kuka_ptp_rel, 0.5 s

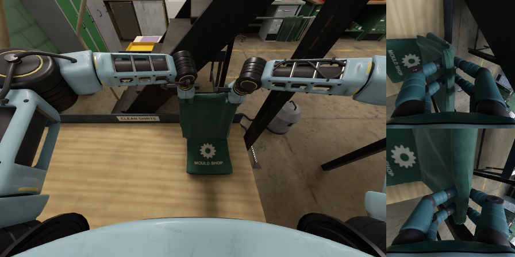R joints 113 42 -118 106 75 -61 69, 570 -167 420, 49 0 -87, 87 1 49, 3, tips 18 7 127, 19 26 130, -19 25 130, -19 7 126. L joints 103 18 -105 88 -106 70 76, 585 26 429, 48 0 -88, 88 1 48, 4, tips 19 8 129, 19 -12 128, -19 -10 128, -19 10 129. Torso joints 931. Base. Head 0 54. Camera 128 -1 821, 58 0 -81, 0 -100 0

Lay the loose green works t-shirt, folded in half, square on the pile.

R: PTP_REL {A1 -2.89, A2 -3.60, A3 -0.15, A4 -9.51, A5 -1.97, A6 4.89, A7 -3.10}
R: GRIP(0.0)
L: PTP_REL {A1 -2.15, A2 -4.80, A3 -0.65, A4 -11.00, A5 -2.63, A6 -4.01, A7 -3.65}
L: GRIP(0.0)
